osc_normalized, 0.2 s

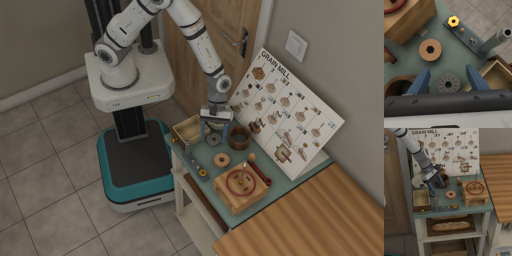R 451 282 69, 44 -21 -88, -41 -91 1, 69. Base. Camera 1183 -17 1224, -56 17 -81, 28 96 0

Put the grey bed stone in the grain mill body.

[-0.007, 0.002, 0.005, 0.000, 0.000, -0.205, -0.26, 0.000, 0.000, 0.000]
